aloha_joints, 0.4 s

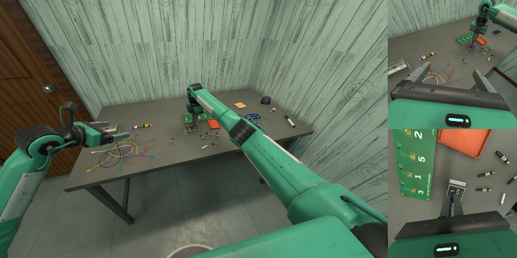R joints 73 8 -50 39 -130 98 84, 807 -166 75, 0 0 -100, -89 -46 0, 7. L joints 32 43 -15 127 -122 72 3, 594 212 244, 69 -53 -49, -64 -76 -8, 110. Torso joints 592. Camera 139 -17 592, 74 -16 -66, -21 -98 0
[0.554, 0.747, -0.258, 2.214, -2.134, 1.251, 0.049, 1.00, 1.271, 0.140, -0.869, 0.680, -2.269, 1.705, 1.474, 0.06, 0.592]

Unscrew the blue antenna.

[0.554, 0.747, -0.258, 2.215, -2.134, 1.251, 0.050, 1.00, 1.302, 0.158, -0.980, 0.674, -2.159, 1.682, 0.591, 0.04, 0.592]
